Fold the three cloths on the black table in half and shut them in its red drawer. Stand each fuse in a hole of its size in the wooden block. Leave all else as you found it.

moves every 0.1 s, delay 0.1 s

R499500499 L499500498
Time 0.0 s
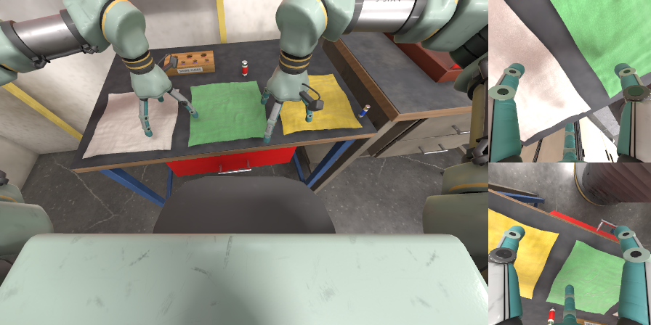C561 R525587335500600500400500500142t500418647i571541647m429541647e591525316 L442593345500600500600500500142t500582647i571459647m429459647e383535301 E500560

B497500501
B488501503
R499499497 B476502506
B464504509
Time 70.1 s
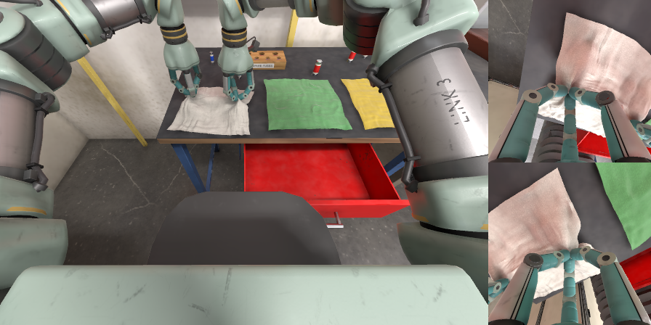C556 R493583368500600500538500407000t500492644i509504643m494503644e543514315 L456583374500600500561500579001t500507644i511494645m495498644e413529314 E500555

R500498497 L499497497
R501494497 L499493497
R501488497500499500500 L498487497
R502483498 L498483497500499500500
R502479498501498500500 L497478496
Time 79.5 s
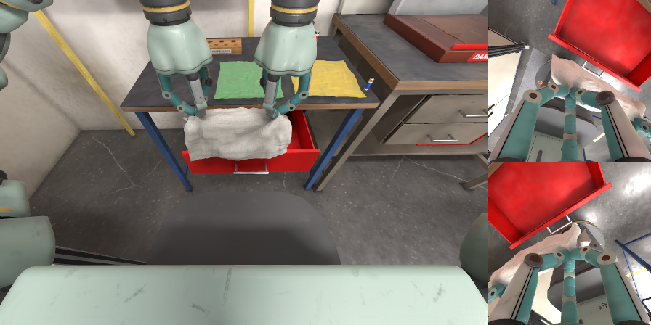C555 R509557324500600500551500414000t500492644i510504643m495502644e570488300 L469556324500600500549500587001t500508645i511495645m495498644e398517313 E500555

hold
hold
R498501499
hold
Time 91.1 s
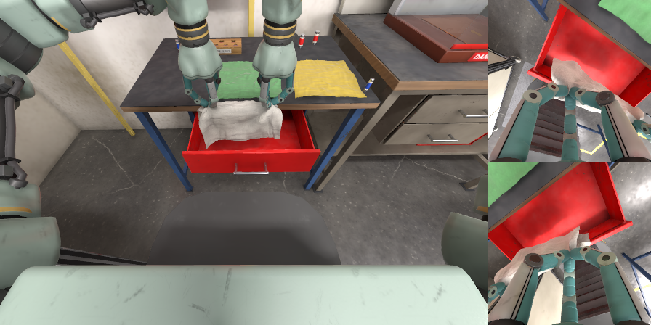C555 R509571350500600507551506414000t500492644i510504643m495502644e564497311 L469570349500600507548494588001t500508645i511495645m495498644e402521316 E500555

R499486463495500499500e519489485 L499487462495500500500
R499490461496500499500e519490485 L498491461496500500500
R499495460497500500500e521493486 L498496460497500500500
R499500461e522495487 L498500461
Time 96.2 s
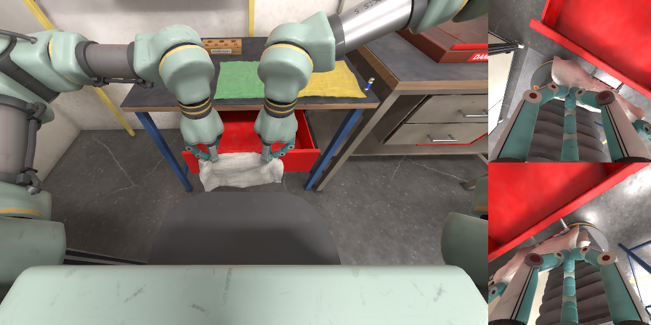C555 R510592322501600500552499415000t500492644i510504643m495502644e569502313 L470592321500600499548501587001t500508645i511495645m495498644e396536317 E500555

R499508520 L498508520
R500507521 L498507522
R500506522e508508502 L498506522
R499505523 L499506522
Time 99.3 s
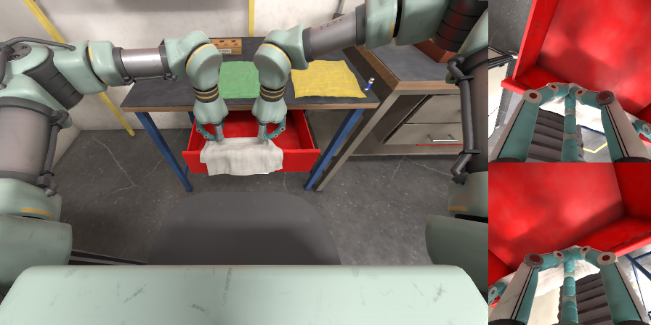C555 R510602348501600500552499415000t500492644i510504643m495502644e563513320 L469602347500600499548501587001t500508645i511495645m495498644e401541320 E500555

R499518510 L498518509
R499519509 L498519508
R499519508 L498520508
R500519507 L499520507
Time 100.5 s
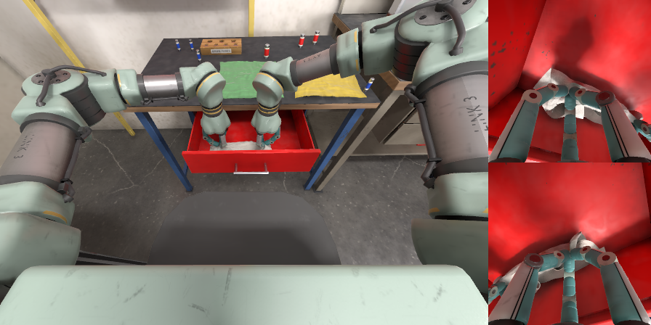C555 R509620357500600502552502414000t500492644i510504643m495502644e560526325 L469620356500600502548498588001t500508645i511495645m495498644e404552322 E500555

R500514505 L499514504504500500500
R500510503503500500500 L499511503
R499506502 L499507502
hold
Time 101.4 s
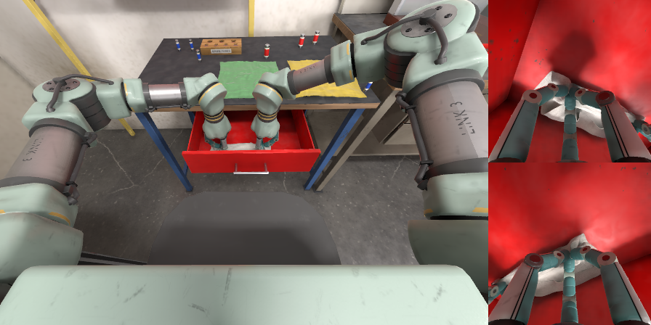C555 R509625359500600507552506415000t500492644i510504643m495502644e559530326 L469625358500600507548494588001t500508645i511495645m495498644e404555322 E500555

R500503499504500499500 L498503499505501501500
R499503499504500500500 L498503499505501501500
hold
R500502500502500500500
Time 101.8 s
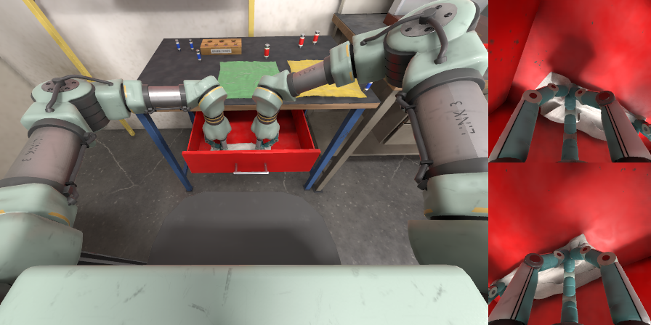C555 R509626359500599510552509415000t500492644i510504643m495502644e559529326 L469626358499599511549490587001t500508645i511495645m495498644e403555322 E500555

L499502499
hold
hold
hold
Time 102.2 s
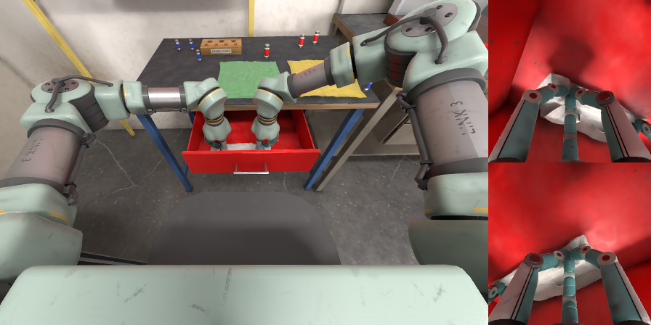C555 R509626359500599512552510415000t500492644i510504643m495502644e560529326 L469626358499599513549489587001t500508645i511495645m495498644e403556321 E500555

hold
R499501499
L499502499
R499502499
hold
L498502499
hold
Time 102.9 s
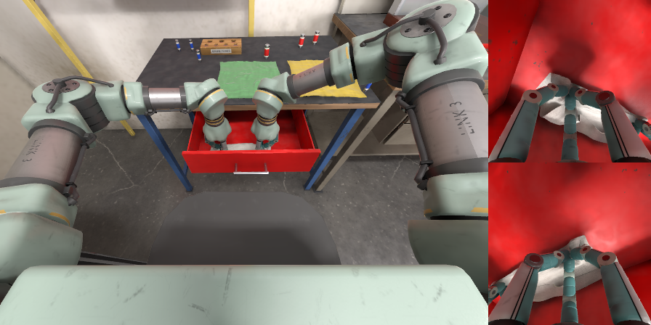C555 R509627359500599512552510415000t500492644i510504643m495502644e559530326 L469627358499599513549489587001t500508645i511495645m495498644e403556322 E500555

R500501499 L498502500
R500502499 L499502500
hold
L499502499
hold
R499501499 L498502499
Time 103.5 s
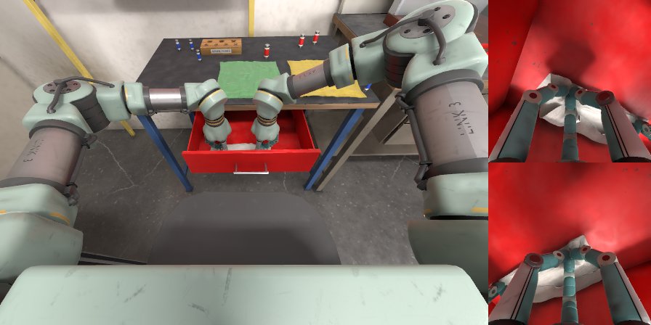C555 R509627359500599512552510415000t500492644i510504643m495502644e559530327 L469627358499599513549489587001t500508645i511495645m495498644e403556322 E500555

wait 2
L499502499
R500502500 L499502499
L499502499
L499503499
R500502499
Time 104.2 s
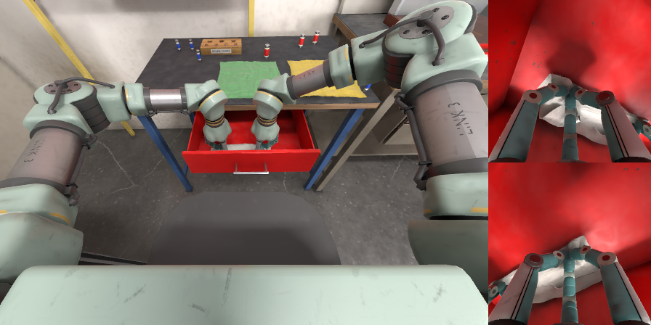C555 R509628359500599512552510415000t500492644i510504643m495502644e559530327 L469628359499599513549489587001t500508645i511495645m495498644e403556322 E500555

R499502499 L498503499
R499503499
hold
R500502500
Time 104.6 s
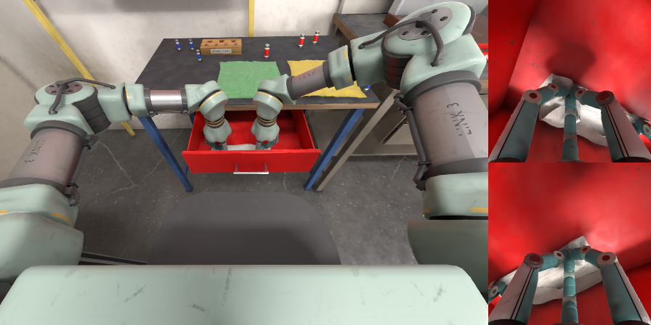C555 R509628359500599512552510415000t500492644i510504643m495502644e559531327 L469628358499599513549489587001t500508645i511495645m495498644e404557322 E500555

R500502500 L499502499
R500502500
R500503499 L499503500
R500503500501500500500 L499503500501500500500
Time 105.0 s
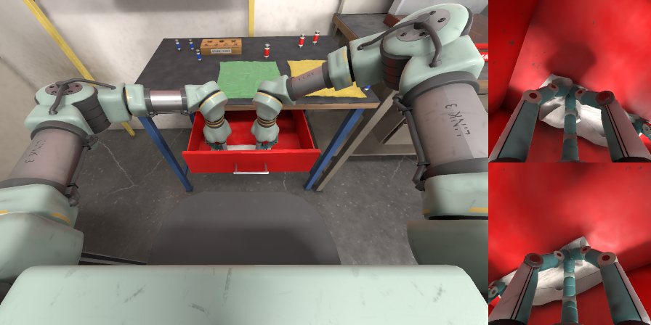C555 R509629359500599512552510415000t500492644i510504643m495502644e559531327 L469629359499599513549489587001t500508645i511495645m495498644e404557322 E500555

R500503501502500500500 L498503501502500500500
R500502502504500500500 L498503502504499500500
R500502504506500499500 L498502504505499499500
R500501505508500499500 L499502505507499499500
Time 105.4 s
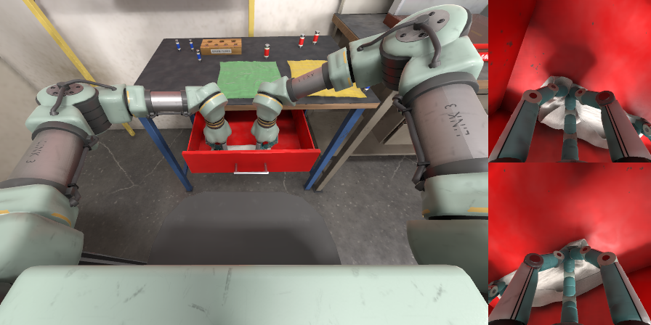C555 R509629360500599514552512415000t500492644i510504643m495502644e559531327 L469629359499599514549488587001t500508645i511495645m495498644e403557322 E500555

R499501507509500500500 L499502506509500500500
R500501508510500500500 L499502507510500500500
R500501508510500500500 L499501508510500500500
R500500509511500500500 L498500508510500500500
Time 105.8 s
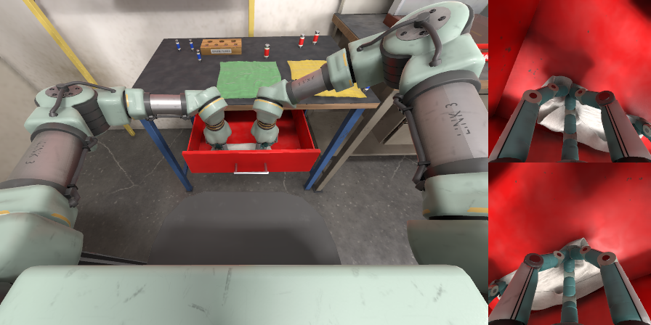C555 R509629362500597523552520417000t500492644i510504643m495502644e559530327 L469629361499597523548480585001t500508645i511495645m495498644e403558321 E500555

R499500508511501500500 L498500509511500500500
R499500509511500500500 L498500509511500500500
R499499509511500500500 L498500509511500500500
R500499509510500500500 L499500509510499500500
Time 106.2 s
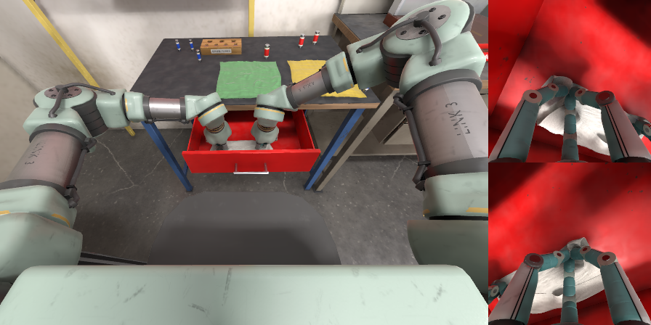C555 R509629365499594534552529420000t500492644i510504643m495502644e559530327 L469629365499594534548471583001t500508645i511495645m495498644e402559321 E500555

R500499509510500500500 L499500510510499500500
R500500510510500500500 L499501511510500500500
R499501510510500499500 L499502511510500500500
R499501511510500499500 L498503511510500500500
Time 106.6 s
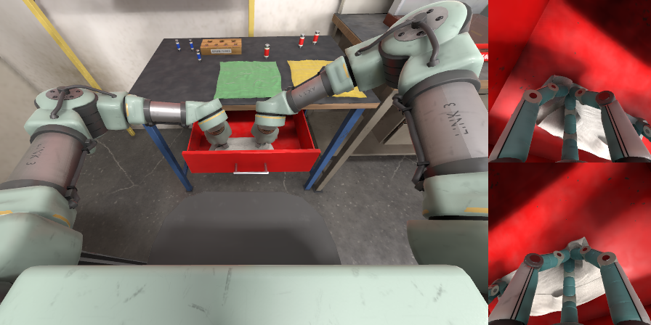C555 R509628369499590544552538423000t500492644i510504643m495502644e559530327 L469629368499590544548462579001t500508645i511495645m495498644e402559321 E500555

R499502512509500500500 L498502511509500500500
R499502512509500500500 L498502510509500500500
R500502511508500500500 L499500509508500500500
R500502509507501500500 L499499507507500500500
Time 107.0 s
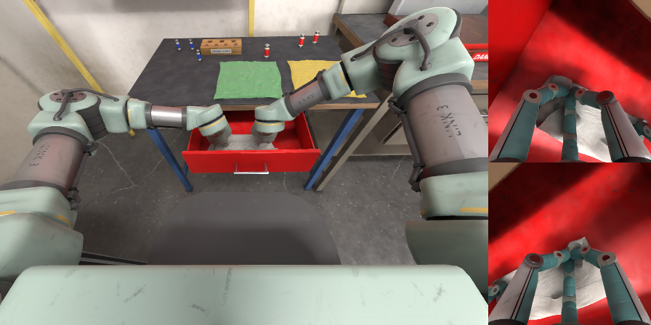C555 R509628373499585553552546428000t500492644i510504643m495502644e558532327 L468629372499585553548454575001t500508645i511495645m495498644e402561320 E500555

R500502508505500500500 L499498505505500500500
R499502506504500500500 L498499503504500500500
hold
hold
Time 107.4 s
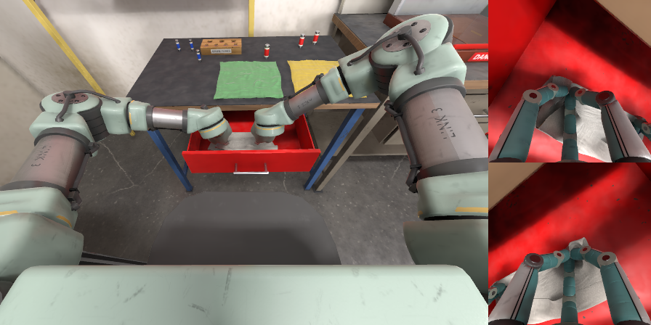C555 R509629376499581558552550431000t500492644i510504643m495502644e558534328 L468628375499581558548450572001t500508645i511495645m495498644e402561320 E500555

hold
R500501499
hold
L499500499
R500498497499500500500 L499498497499500500500
R499495494497500500500 L499495494497500500500
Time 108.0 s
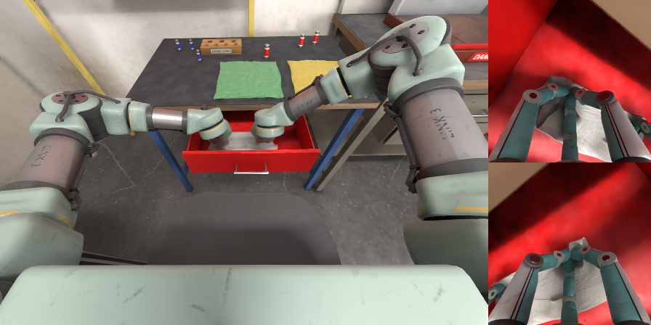C555 R509629376499581559552551431000t500492644i510504643m495502644e558535328 L468628375499581559548449571001t500508645i511495645m495498644e402562320 E500555

R499489490495501500500 L499490491495500500500
R499485487494501499500 L499486488494500500500
R500481484492500499500i487494493 L499482486492500500500
R500478482491500500500 L499480484491500500500
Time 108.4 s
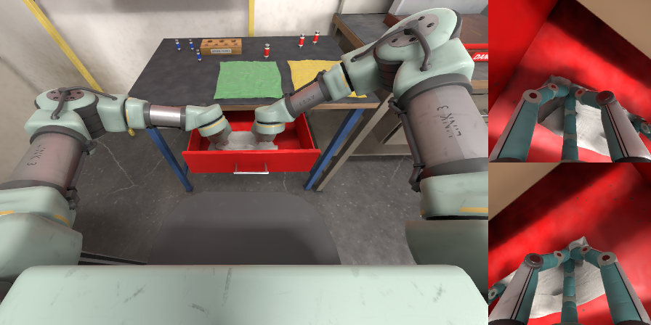C555 R509626374499583556551548429000t500492644i510504643m495502644e558532327 L468626372499583556548452573001t500508645i511495645m495498644e401559320 E500555

R499476482490500500500e523487492 L499477484490500500500
R499475483489500500500 L499477484489500500500
R500475484489500500500 L499475484489500500500
R500474485489500500500 L499474485489500500500
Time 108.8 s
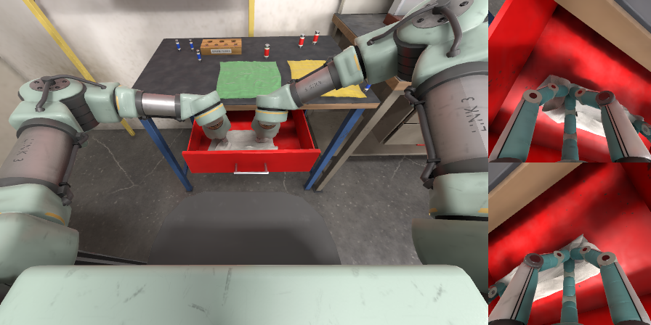C555 R509619368499588547551540424000t500492644i510504643m495502644e561526325 L469619368499588547548460578001t500508645i511495645m495498644e400553320 E500555

R499473485488500500500 L499473485488500500500
R499472486488500499500 L499472486488500500500
R499472487488500499500 L499473486488500500500
R499472487488500500500 L499472487488500500500
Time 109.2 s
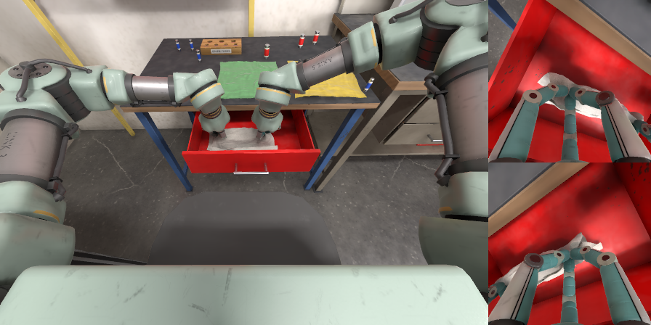C555 R509611363499594535552530420000t500492644i510504643m495502644e564520323 L469611363499594535548470582001t500508645i511495645m495498644e400547320 E500555

R498472486488500500500 L499473486489500500500
R499472486489500500500 L499472486489500500500
R499470486490500500500 L499471486490500500500
R499468486490500500500 L499469486490500500500
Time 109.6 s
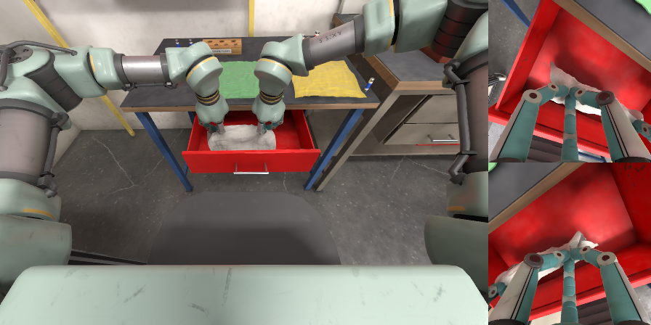C555 R509603360500597524552521417000t500492644i510504643m495502644e565514320 L469603359499597524548479585001t500508645i511495645m495498644e400540320 E500555

R499468485490500500500 L499468485491500500500
R499468485491500500500 L499468485491500500500
R499473485491500500500 L498472485491500500500
R499477484491500499500 L498478484491500500500
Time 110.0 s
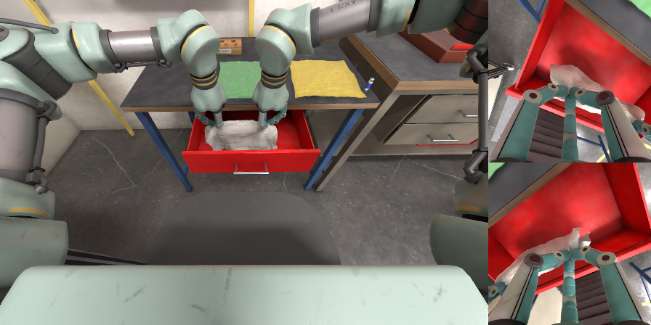C555 R509592354500599512552511415000t500492644i510504643m495502644e565509318 L469592354500599513548489587001t500508645i511495645m495498644e401533319 E500555

R499488484492500499500 L498488483492500500500
R499497484493500499500 L499497483493500500500
R499505485495500500500 L498505485494500500500
R499508487496500500500 L499509488
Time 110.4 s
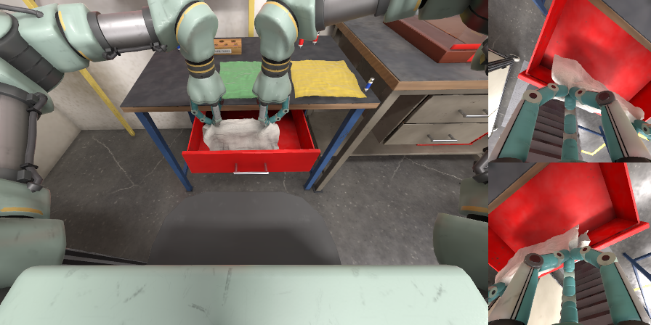C555 R509586349500600504552503414000t500492645i510504643m495502644e565507316 L469586348500600504548497588001t500508645i511495645m495498644e401530318 E500555

R499507491 L498508492
L499505495499500500500
R499502498
L499501498
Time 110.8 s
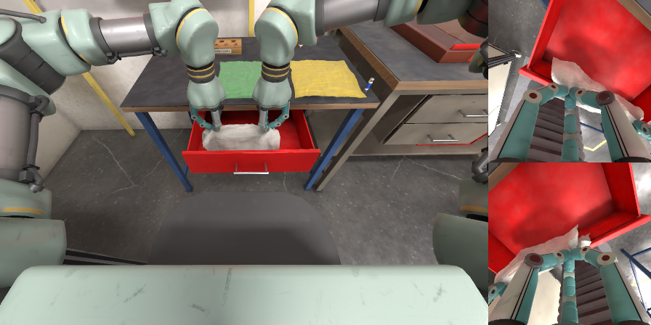C555 R509588346500600500552500414000t500492645i510504643m495502644e566508317 L469588346500600500548500588001t500508645i511495645m495498644e400531318 E500555

hold
hold
hold
hold
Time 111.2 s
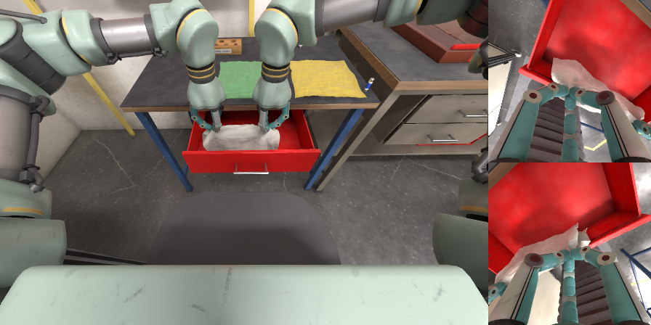C555 R509588346500600500552500414000t500492645i510504643m495502644e566508317 L469588345500600500548500588001t500508645i511495645m495498644e401532318 E500555

hold
hold
hold
hold
